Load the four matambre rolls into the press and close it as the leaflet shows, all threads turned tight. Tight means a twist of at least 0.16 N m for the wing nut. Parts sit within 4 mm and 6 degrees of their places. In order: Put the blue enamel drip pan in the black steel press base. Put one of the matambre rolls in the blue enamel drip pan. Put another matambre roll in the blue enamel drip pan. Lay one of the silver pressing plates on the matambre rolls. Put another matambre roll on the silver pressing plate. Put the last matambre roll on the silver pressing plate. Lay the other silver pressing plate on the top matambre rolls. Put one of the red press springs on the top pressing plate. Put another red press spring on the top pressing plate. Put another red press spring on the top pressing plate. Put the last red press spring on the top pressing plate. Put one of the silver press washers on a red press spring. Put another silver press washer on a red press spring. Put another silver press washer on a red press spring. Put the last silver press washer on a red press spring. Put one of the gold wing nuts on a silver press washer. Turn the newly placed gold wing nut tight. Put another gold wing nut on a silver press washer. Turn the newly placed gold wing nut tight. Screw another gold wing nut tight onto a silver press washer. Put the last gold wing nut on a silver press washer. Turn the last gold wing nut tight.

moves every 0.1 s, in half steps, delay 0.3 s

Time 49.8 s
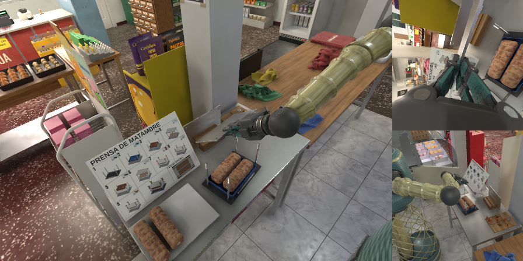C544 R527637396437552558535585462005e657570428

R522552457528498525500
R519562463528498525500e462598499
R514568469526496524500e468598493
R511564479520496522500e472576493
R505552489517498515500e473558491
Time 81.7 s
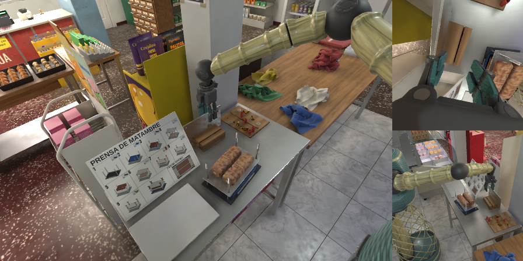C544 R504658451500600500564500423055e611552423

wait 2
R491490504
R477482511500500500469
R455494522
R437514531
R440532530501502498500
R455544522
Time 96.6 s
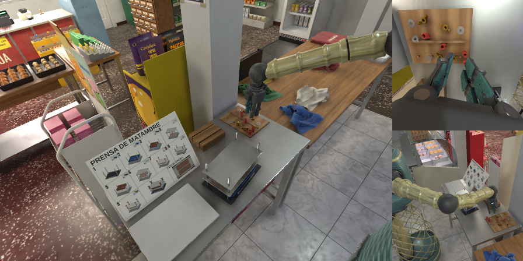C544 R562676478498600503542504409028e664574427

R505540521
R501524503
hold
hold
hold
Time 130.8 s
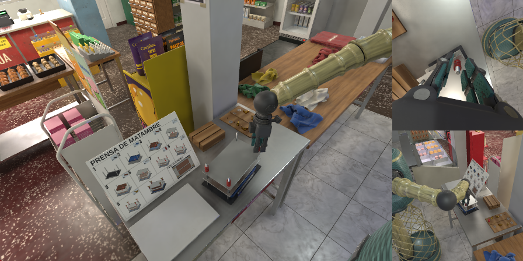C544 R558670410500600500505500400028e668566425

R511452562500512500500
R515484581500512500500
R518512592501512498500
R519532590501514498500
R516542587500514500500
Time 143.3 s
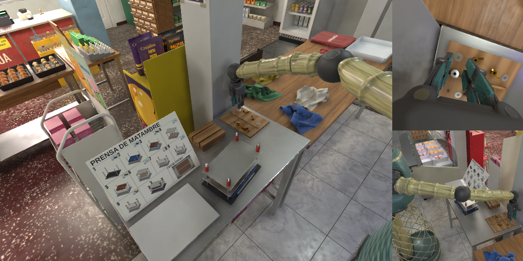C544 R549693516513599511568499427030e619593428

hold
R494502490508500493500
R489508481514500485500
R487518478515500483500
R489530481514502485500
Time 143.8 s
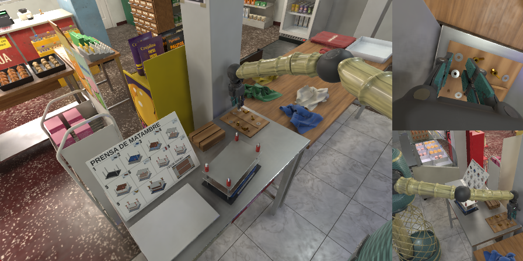C544 R549693516515598514568500427030e619592428

R496536491509502491500
R499534497
R502520501
hold
hold
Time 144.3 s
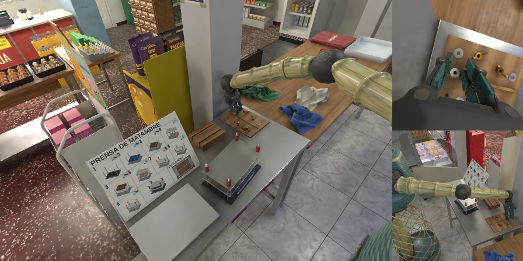C544 R547701512525594523568500426030e613593427

R499500497501500498486
hold
hold
hold
hold
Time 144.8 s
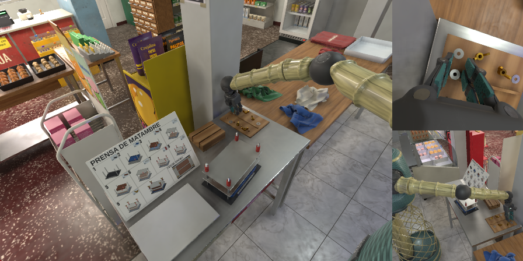C544 R547701512526594523568500426023e612594427

R498502499500500500492
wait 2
R498478499
R500452496
R497426480501510498500
R494416459503518495500
R488418436504522493500
R485432419504526493500
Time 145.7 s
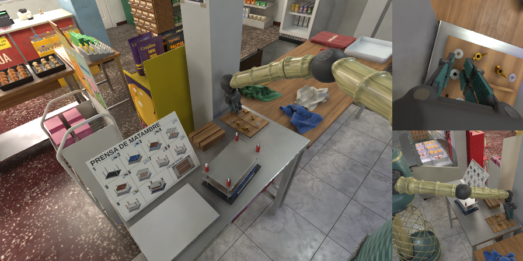C544 R547695512526594523567500426023e615587428

R484444409505528491500e507456499
R484452404503530490500
R484458400503532490500
R482460399501532489500
R481464396501532489500
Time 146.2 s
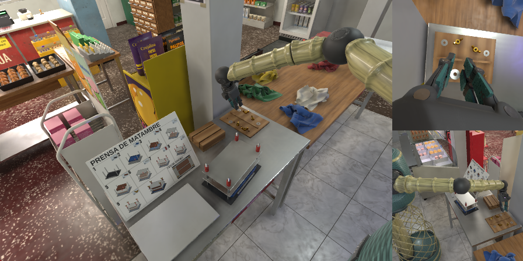C544 R543676492536591521549501413023e619572428

R480466398502534487500
R483470397500536487500
R481472396499534488500
R482472394499534488500
R483474393499536488500
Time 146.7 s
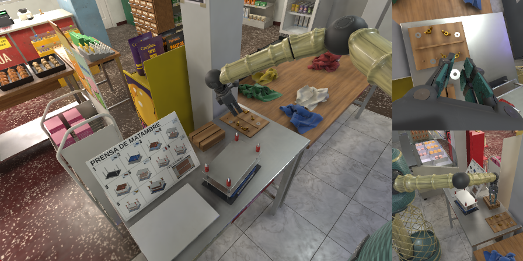C544 R539666464549586511520501402023e614564426

R480474393497536487500
R480476393497536487500
R480476393497536487500
R481476392495536488500e484502496
R481478392495534488500e484504496
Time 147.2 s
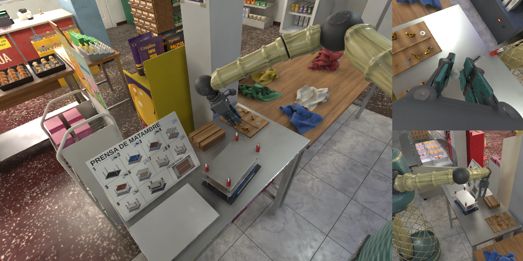C544 R534659436558581493488500401023e608561424

R480480393495534488500e484504496
R478482393494534490500
R478484393494534490500
R479486391494532490500
R479490391493530492500
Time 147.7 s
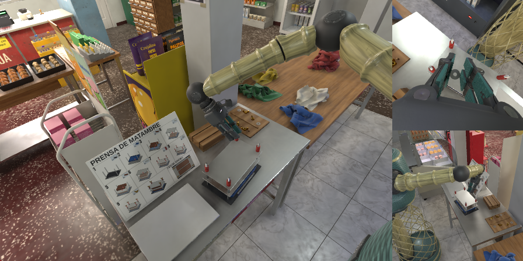C544 R529653407561574472458501409023e604560423

R479498391494528495500
R481506396494528495500
R484522416494524495500
R487536437494518495500
R493540465496512498500
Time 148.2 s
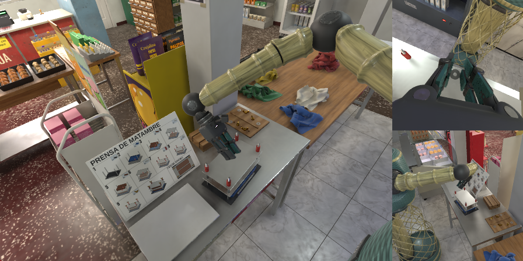C544 R524651377556568453435501424023e599561422

R497534487
R501518498
hold
R498500499500500500500
hold
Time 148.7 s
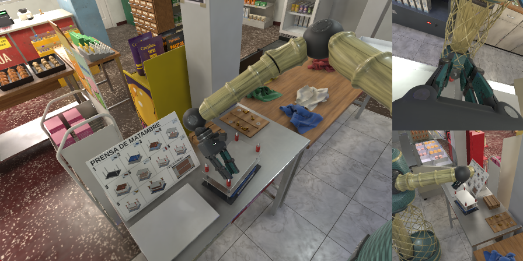C544 R522660366552565444426500432023e597567422

hold
R503502499
R503506499
R501508498
R501510498
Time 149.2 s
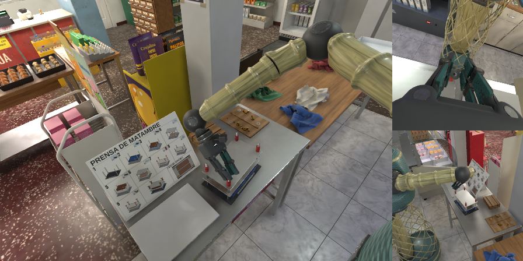C544 R522660366551565444426500432023e597567422

R500510500
R500510500
R498510499
R498510499
R500510500
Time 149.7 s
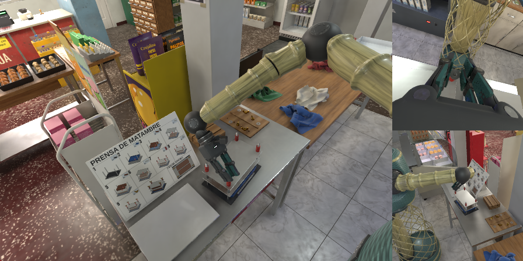C544 R522663366552565444426500432023e596568422

R500510500
R498510499
R498508499e497514501
hold
R500502500
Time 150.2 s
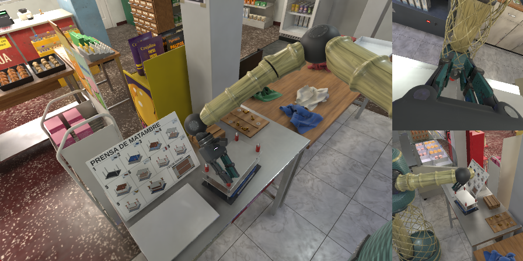C544 R522666366551565444426500432023e596570422

hold
hold
R500500500500500500510
R500500500500500500509
hold
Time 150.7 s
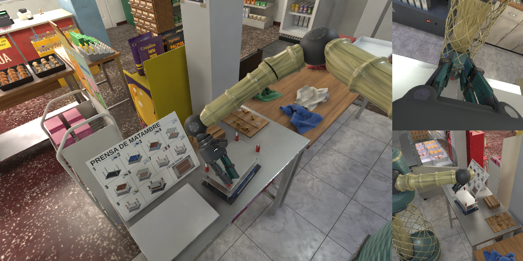C544 R522667366551565444426500432023e596571422

hold
R499498497
R500482500
R501460503502498501500
R510448521503494504500
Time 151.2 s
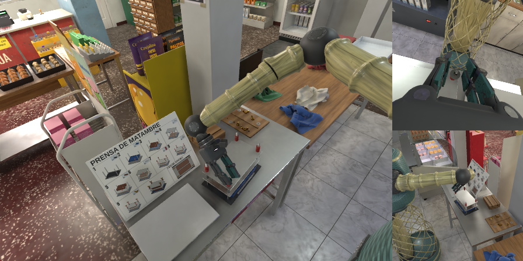C544 R522666366551565444426500432032e596571422

R525444544506490505500
R536460570507488508500
R546480586507486508500
R550500592509484509500
R549510594511482510500
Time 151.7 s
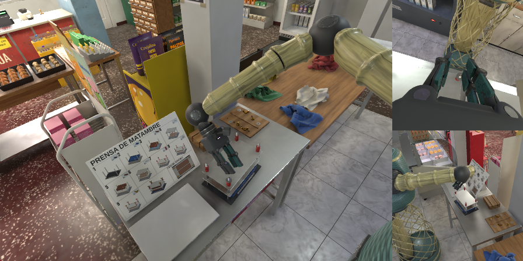C544 R527654376552570451431500428032e604562423

R548514592510482512500e557500511
R548520592510482512500
R549524592509480513500
R548526592509480513500
R546528591509480513500
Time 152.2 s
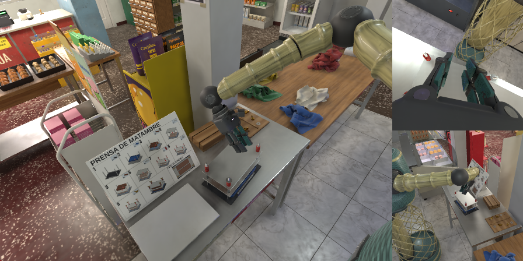C544 R541657402551579465443500418032e620559426

R546530591511480514468
R546530591510480516500
R548530592507480517500
R548532592508480515500e562516502
R546534591508480515500e560520501
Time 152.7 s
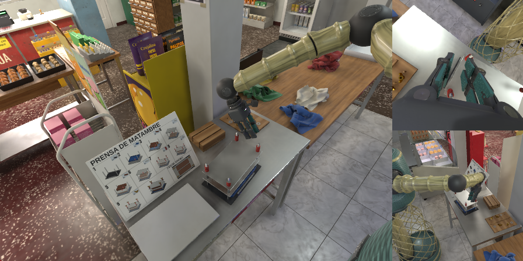C544 R554664427544587480459500409006e636561428

R545534588505482516500e554520500
R545532588505482516500e555520499
R545534588505482516500
R544536590505482516500
R545538588504482513500
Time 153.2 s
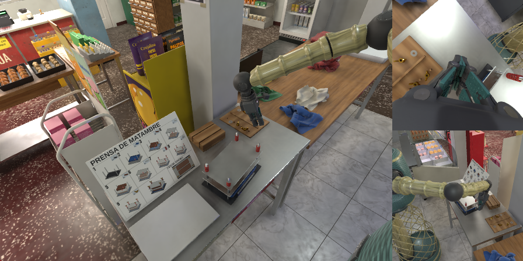C544 R567673452533594491476499403000e652566428

R545540588504484513500
R541542583504486513500
R538546575503488513500
R526544554502490510500
R513544527502494505500
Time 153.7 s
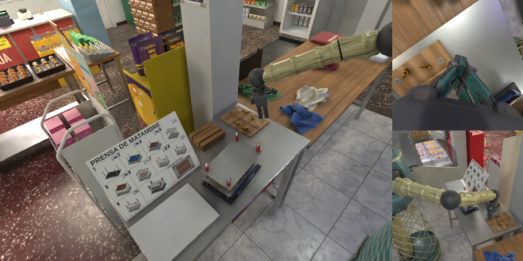C544 R579684477522598498491500400000e661572427

R501530507
hold
hold
hold
R491518500
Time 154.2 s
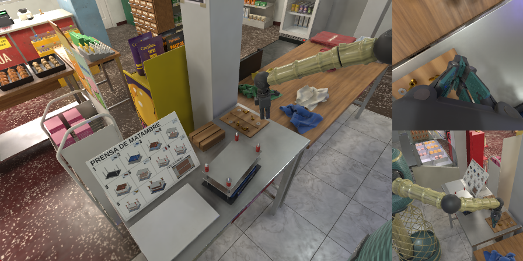C544 R583693485518598499496500400000e661577428

R483536503
R484544501
R491538500
R499530497
R503518499
